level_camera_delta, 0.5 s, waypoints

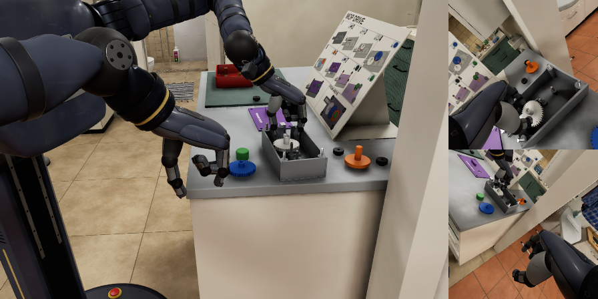R -47 280 449, 0 100 0, 90 0 43, 27, tips 15 17 124, 15 75 125, 6 43 74, -10 41 66, -21 39 59. L 134 350 779, 0 100 0, -100 0 8, 16, tips 15 -25 125, 15 -69 126, 7 -43 74, -10 -40 66, -21 -40 59. Base. Camera 1286, -2 45 89, 100 4 0

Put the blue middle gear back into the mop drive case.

R500500500500500501501t501500500i500500500m500500500l501499499 L430450450500570501499t500500500i500500500m500500500r500499499l500500500 B500500500
